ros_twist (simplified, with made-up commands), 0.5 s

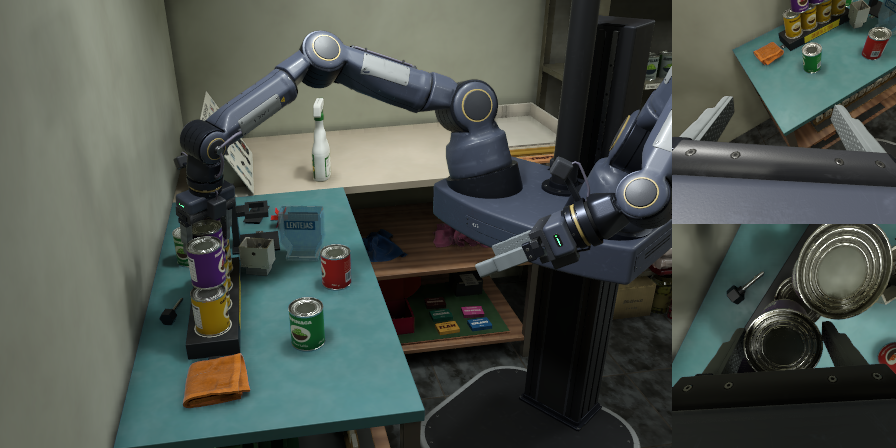R 615 -423 169, 1 -17 -98, -100 -8 0, 83. L 457 151 283, 44 -74 -51, -90 -37 -24, 110. Base. Camera 1189 619 766, -60 -67 -44, -73 68 -4

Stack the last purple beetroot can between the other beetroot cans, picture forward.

right_twist: {linear: {x: -0.032, y: 0.044, z: 0.125}, angular: {x: -0.03, y: 0.00, z: 0.02}}
right_gripper: {position: 0.083}
left_twist: {linear: {x: 0.000, y: 0.000, z: 0.000}, angular: {x: 0.00, y: 0.00, z: 0.00}}
left_gripper: {position: 0.110}
cmd_vel: {linear: {x: 0.000, y: 0.000}, angular: {z: 0.000}}
